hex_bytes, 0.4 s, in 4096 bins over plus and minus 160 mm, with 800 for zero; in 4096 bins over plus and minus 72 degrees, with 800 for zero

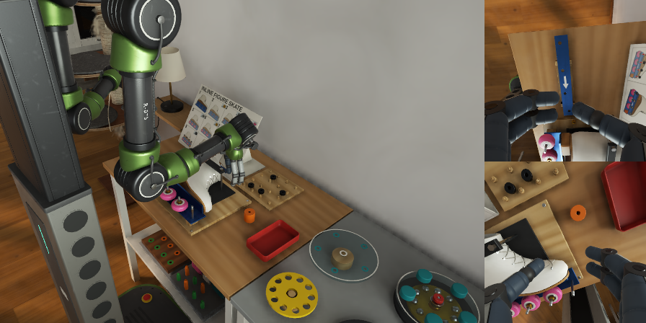R -11 771 1048, -1 100 1, 37 1 -93, 53, tips 0 -36 146, 12 34 147, -12 35 147. L -398 756 1402, 1 100 -4, 86 1 51, 15, tips 0 17 129, 12 -15 131, -12 -15 131. Base. Camera 960, 2 56 83, 100 -3 0

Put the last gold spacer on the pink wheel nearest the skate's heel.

9B990DC1D8007FC83DA668007E381A80081180F80081180F3A6941B4E7FF7E381EDE7800800800800800800800800800800800800
